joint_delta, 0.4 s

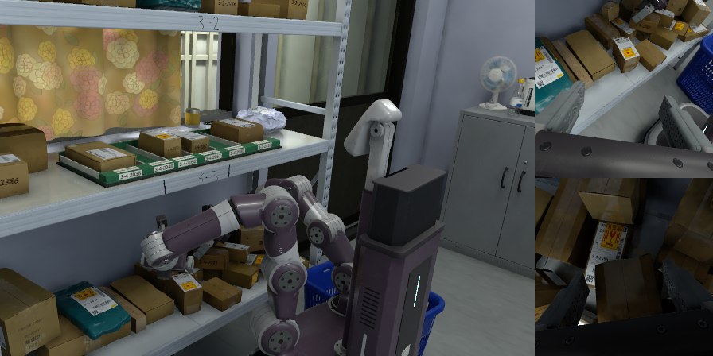R joints 0 46 -4 84 -140 -31 -61, 651 -120 115, 47 32 -82, 51 -86 -4, 94. L joints 55 -4 3 116 -129 -84 -119, 340 288 321, 53 -59 -61, -75 -66 -1, 94. Torso joints 201. Base. Camera -564 1039 956, 60 -74 -31, -76 -64 7

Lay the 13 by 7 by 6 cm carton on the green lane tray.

R496519503486493502510449 L500501500500500500500500 B500500500
